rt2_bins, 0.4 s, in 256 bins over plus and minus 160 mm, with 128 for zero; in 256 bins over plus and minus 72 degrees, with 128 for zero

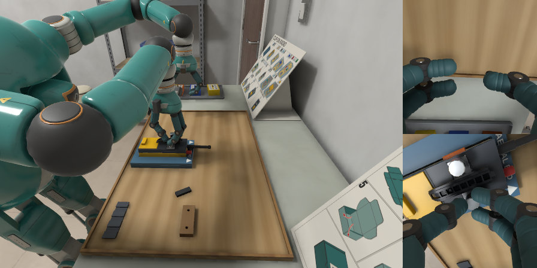R 436 -3 88, 0 0 -100, 94 -33 0, 3, tips 0 -11 144, 12 10 146, -12 9 145. L 461 258 116, 0 0 -100, -100 0 0, 25, tips 0 21 129, 12 -20 131, -12 -20 130. Base. Camera 553 -517 430, -4 84 -54, 100 4 -2

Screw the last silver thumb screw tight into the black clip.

0 129 129 128 128 128 44 255 128 128 128 128 129 129 128 128 128 128 128 128 128 128 128 204 128 128 128 128 128 128 128 128 128 128 128 128
